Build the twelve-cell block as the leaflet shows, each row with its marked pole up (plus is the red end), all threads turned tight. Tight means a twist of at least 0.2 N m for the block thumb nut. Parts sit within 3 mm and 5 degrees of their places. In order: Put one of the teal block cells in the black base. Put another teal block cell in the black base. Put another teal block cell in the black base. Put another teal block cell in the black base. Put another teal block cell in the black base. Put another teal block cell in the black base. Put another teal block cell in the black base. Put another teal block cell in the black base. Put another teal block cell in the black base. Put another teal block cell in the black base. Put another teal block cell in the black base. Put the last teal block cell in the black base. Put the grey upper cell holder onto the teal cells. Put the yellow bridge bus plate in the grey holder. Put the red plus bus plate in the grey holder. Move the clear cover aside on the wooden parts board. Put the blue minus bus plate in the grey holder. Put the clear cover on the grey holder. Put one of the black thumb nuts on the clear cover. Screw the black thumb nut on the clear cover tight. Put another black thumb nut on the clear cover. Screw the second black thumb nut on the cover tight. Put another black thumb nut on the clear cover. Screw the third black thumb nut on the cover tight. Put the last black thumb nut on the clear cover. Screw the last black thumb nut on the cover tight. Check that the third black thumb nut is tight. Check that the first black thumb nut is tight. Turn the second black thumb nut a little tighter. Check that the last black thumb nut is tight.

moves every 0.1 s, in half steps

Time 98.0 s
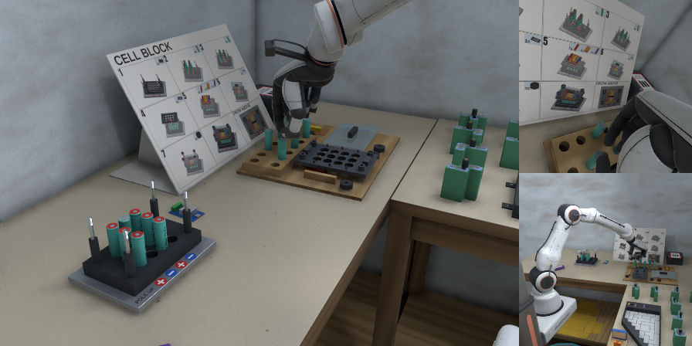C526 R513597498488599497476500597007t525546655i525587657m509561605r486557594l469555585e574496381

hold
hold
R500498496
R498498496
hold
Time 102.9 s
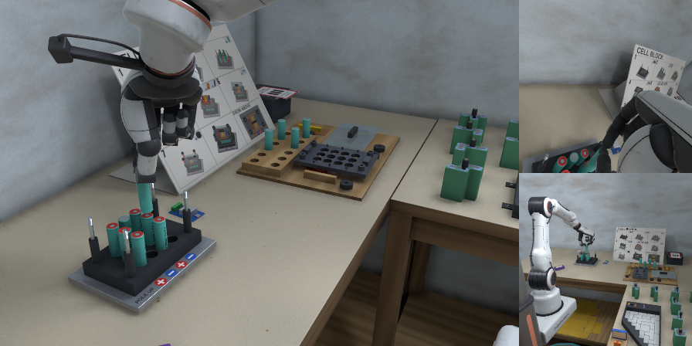C526 R456580410489599498474499597002t525549655i526582657m509564589r486561580l469559572e570486347

R489526479
R498518494
Rt501506497i501494497
Rt500505498i500495498
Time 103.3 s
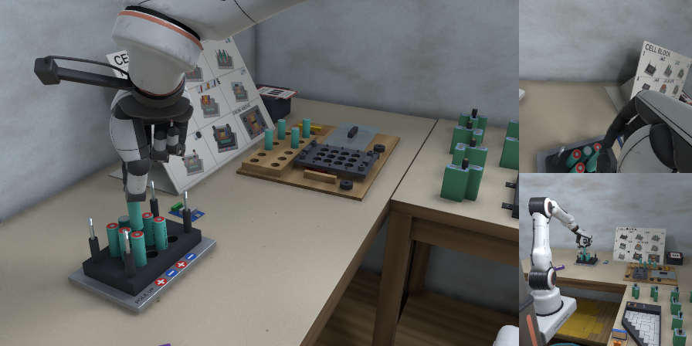C526 R455584407489599497473500596002t525549655i526582657m509564589r486561580l469559572e569487347

Rt500504498i500496498m500500501
Rm500500502r500500501l501499501
Rr500499502l501499502
R504498502m500500502
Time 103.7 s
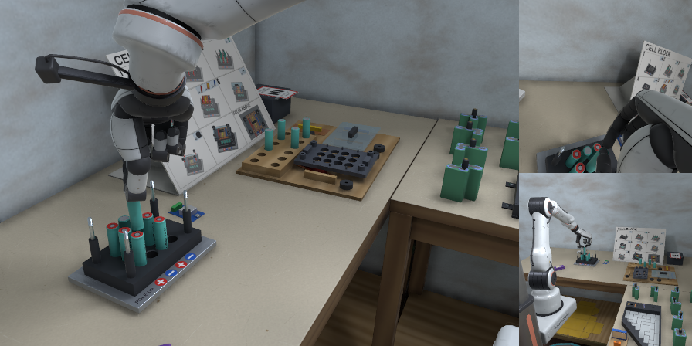C526 R455584407488599497473500596002t525549655i525582657m509563591r486560581l469558573e569487347

hold
R504498502
hold
hold
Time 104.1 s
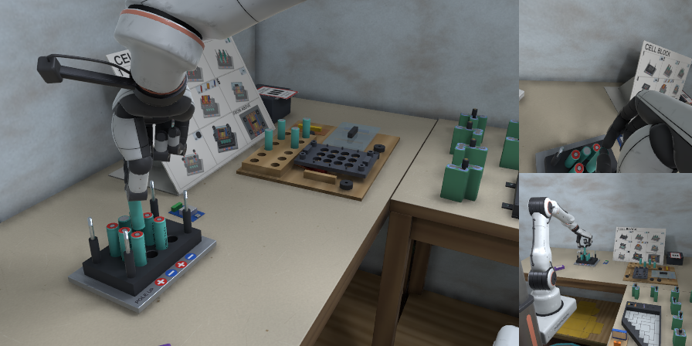C526 R455584408488599497473500596002t525549655i525582657m509563592r486560582l469558574e569487347

hold
R502504500504500504500
R504512500505500508500
R504524500505500508500
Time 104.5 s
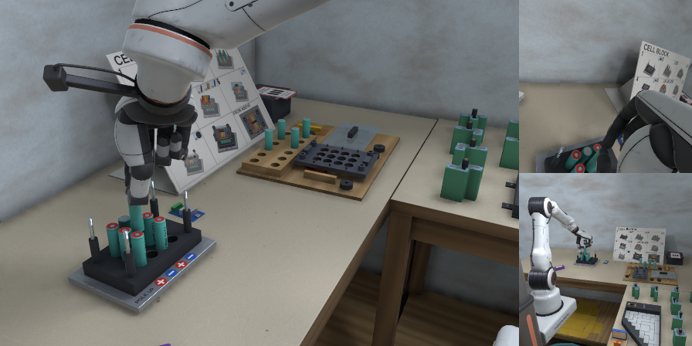C526 R455586408485599500473496596002t525549655i525582657m509563592r486560582l469558574e570487347

R502534500504500506500
R502538500
R502532500
R502516500502500500500
